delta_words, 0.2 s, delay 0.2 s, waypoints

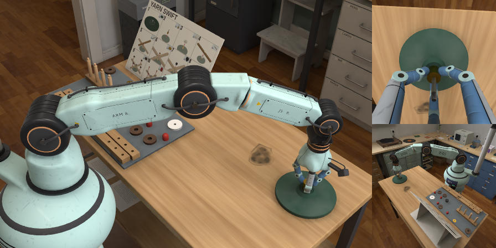R 351 985 873, -1 100 0, -98 -1 -21, 22, tips 0 -19 146, 17 9 146, -16 9 146. Base. Camera 1039, 0 65 76, 100 1 0

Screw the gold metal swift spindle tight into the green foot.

R up 2 ccw 12 open 8t500495500i504502500m496502500 B500500500
